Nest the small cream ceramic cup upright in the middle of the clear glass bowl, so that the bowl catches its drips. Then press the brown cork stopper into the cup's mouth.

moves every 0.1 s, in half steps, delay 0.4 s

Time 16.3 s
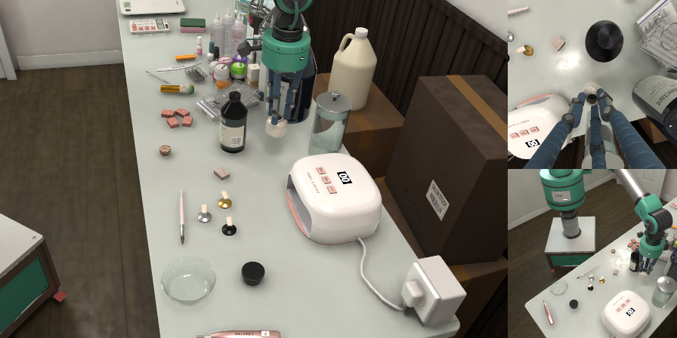C541 R525659476500600501437500578028e405543470

R458496396
R458498396
R458498396
R457498394
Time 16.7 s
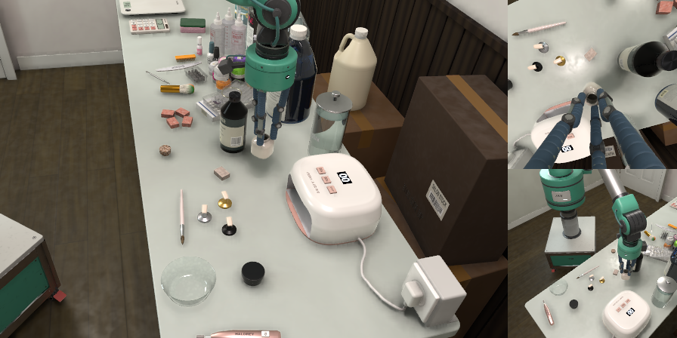C541 R516658453500600501437499578028e400532459

R457498394
R459496394
R458498396
R458498396
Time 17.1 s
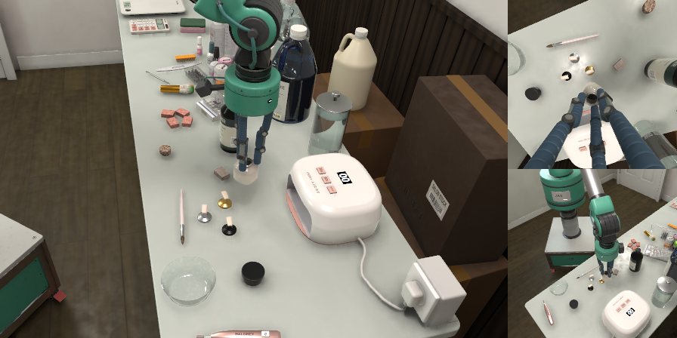C541 R507658431500600501437499578028e395525447

R457496394
R457498394
R459498396
R462498401
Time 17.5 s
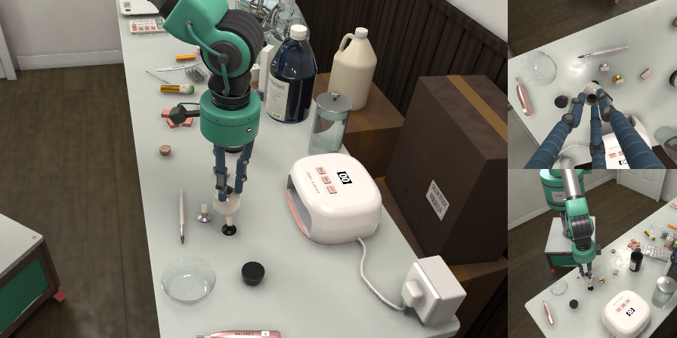C541 R498657409500600501437499578028e391520436

R467506418
R473512438
R484518463
R494522485
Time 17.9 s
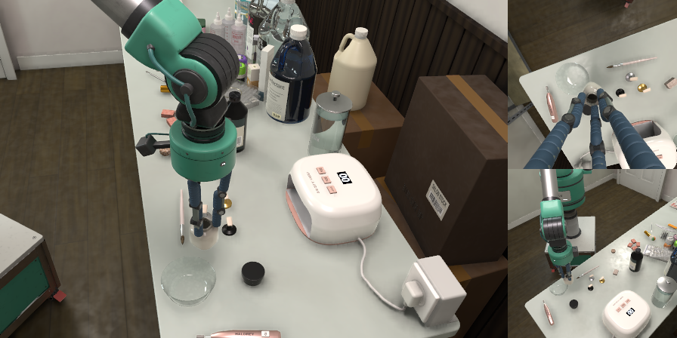C541 R489657387500600501437499578028e386518424

R498514496
hold
hold
hold
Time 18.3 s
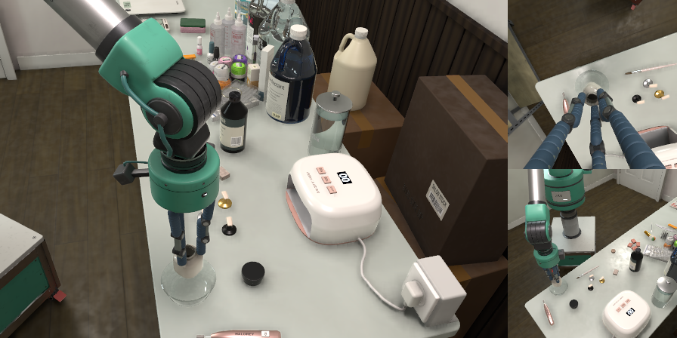C541 R484660375500600501437499578028e384519417

R499512503
R499526503
R500548504
R501558502499500498500
